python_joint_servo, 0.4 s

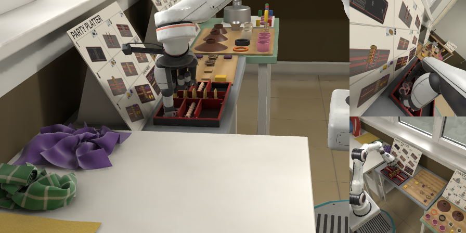R joints -39 33 87 -68 96 95, 593 246 763, 2 -7 -100, 32 -95 7, 29, tips 21 32 177, 21 100 178, 9 63 94, -14 59 84, -31 58 76. Torso joints 316. Base. Camera 168 1582 1266, 27 -89 -35, -96 -28 -4
arm.servo_j([-0.687, 0.572, 1.515, -1.179, 1.680, 1.664])
arm.gripper.move(0.029)
arm.move_thumb(0.021, 0.032, 0.177)
arm.move_index(0.021, 0.100, 0.178)
arm.move_middle(0.009, 0.063, 0.094)
arm.move_ring(-0.014, 0.059, 0.084)
arm.move_little(-0.031, 0.058, 0.076)
torso.move(0.316)
base.move(0.000, 0.000, 0.000)

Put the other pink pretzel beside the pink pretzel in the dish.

arm.servo_j([-0.695, 0.600, 1.473, -1.211, 1.758, 1.663])
arm.move_thumb(0.021, 0.031, 0.177)
arm.move_index(0.021, 0.101, 0.178)
arm.move_middle(0.009, 0.062, 0.103)
arm.move_ring(-0.014, 0.060, 0.090)
arm.move_little(-0.031, 0.058, 0.081)
